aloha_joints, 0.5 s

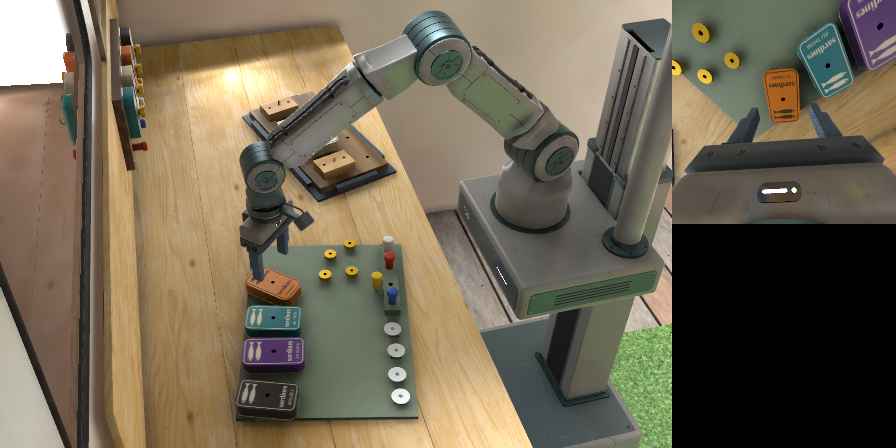R joints -13 37 -10 90 7 53 45, 628 58 92, 0 0 -100, 69 72 -1, 72. Torso joints 488. Base. Camera 767 1180 1174, -17 -73 -66, -97 24 -1
[-0.221, 0.648, -0.169, 1.573, 0.123, 0.926, 0.780, 0.66, 0.488, 0.000, 0.000, 0.000]

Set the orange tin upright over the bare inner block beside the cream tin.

[-0.213, 0.675, -0.164, 1.582, 0.129, 0.889, 0.770, 0.66, 0.488, 0.000, 0.000, -0.001]
